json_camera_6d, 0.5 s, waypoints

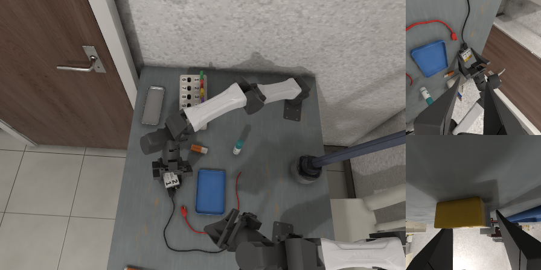R -112 158 983, 0 94 35, 98 -7 19, 75. L 27 261 754, -62 -31 73, -65 -33 -69, 44. Camera 988, 4 -39 -92
{"right": {"position": [-0.112, 0.158, 0.983], "rotation": [-0.204, -0.338, 0.919, 0.979, -0.068, 0.192], "gripper": 0.075}, "left": {"position": [0.027, 0.261, 0.754], "rotation": [-0.450, 0.893, -0.003, -0.647, -0.328, -0.688], "gripper": 0.044}}

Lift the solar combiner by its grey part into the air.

{"right": {"position": [-0.112, 0.160, 0.981], "rotation": [-0.204, -0.335, 0.920, 0.979, -0.070, 0.192], "gripper": 0.041}, "left": {"position": [0.027, 0.261, 0.754], "rotation": [-0.450, 0.893, -0.003, -0.647, -0.328, -0.688], "gripper": 0.044}}
